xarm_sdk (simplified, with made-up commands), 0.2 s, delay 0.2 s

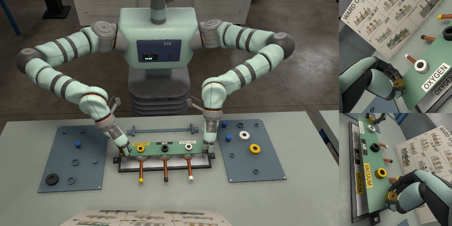R 549 -143 80, -1 -1 -100, 78 63 -1, 17, tips 11 23 104, 21 52 105, 5 54 105. L 552 144 80, 0 1 -100, -100 9 0, 17, tips 13 -24 104, 20 -53 106, 5 -55 105. Base. Camera 988 -31 771, -65 7 -75, 7 100 2
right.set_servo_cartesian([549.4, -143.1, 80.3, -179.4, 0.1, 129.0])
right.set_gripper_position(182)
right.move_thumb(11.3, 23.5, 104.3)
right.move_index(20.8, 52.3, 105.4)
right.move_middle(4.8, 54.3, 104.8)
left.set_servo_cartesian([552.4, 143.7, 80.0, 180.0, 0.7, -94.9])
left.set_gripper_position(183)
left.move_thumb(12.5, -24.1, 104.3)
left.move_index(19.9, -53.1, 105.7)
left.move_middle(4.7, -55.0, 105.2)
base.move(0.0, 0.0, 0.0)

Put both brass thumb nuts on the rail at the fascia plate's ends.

right.set_servo_cartesian([550.5, -143.1, 79.8, -179.7, 0.2, 81.5])
right.set_gripper_position(27)
right.move_thumb(15.2, 39.6, 100.3)
right.move_index(18.7, 43.1, 102.4)
right.move_middle(5.0, 48.1, 102.3)
left.set_servo_cartesian([551.5, 144.4, 80.4, 180.1, 0.2, -142.2])
left.set_gripper_position(26)
left.move_thumb(13.9, -39.1, 99.5)
left.move_index(18.3, -43.5, 102.7)
left.move_middle(5.5, -47.5, 102.5)
base.move(-0.1, 0.0, 0.0)
